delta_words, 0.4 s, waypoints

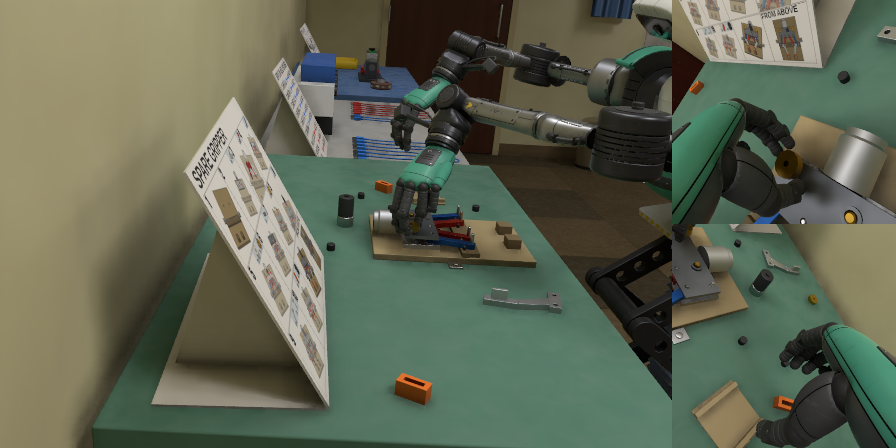R 199 318 1390, 0 100 1, -87 1 -50, 67, tips 15 6 125, 21 88 126, 4 88 126, -12 88 122, -28 90 109. L 152 394 1091, 0 100 0, 58 0 81, 32, tips 15 -23 124, 24 -70 125, 6 -70 125, -10 -40 66, -21 -39 60. Base. Camera 446, 2 35 94, 100 -5 0

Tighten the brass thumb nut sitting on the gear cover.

R right 0 close 1t500501500i500499500m500500500r500500500 L right 1 up 1 away 1 cw 7 close 23t501486498i499507499m500507499r500500498l501500497 B500500500
